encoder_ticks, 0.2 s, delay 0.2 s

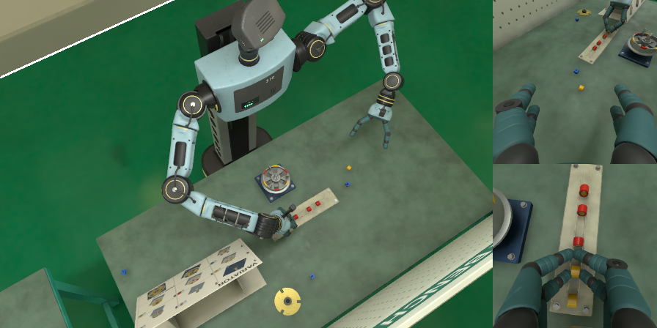R joints 63 44 -75 88 97 -68 29, 500 -112 34, -5 50 -87, 99 12 1, 0, tips 19 -8 128, 19 5 127, -19 13 130, -19 -12 130. L joints 33 108 -56 123 148 -33 14, 416 304 139, 44 -63 -64, -82 -57 -1, 112, tips 18 64 131, 19 -64 131, -19 -64 131, -19 64 131. Torso joints 684. Base. Camera 760 -418 1463, -35 19 -92, 52 85 -2
2768,2546,1192,3046,3149,1273,2379,0,19,-8,128,19,5,127,-19,13,130,-19,-12,130,2427,3281,1411,3443,3728,1672,2203,112,18,64,131,19,-64,131,-19,-64,131,-19,64,131,684,0,0,2048

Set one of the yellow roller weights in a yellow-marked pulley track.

2835,2612,1160,3274,3030,1296,2782,0,19,-4,126,19,-3,123,-19,-3,123,-19,4,122,2428,3283,1408,3445,3730,1673,2200,111,18,64,131,19,-64,131,-19,-64,131,-19,63,131,684,0,0,2048
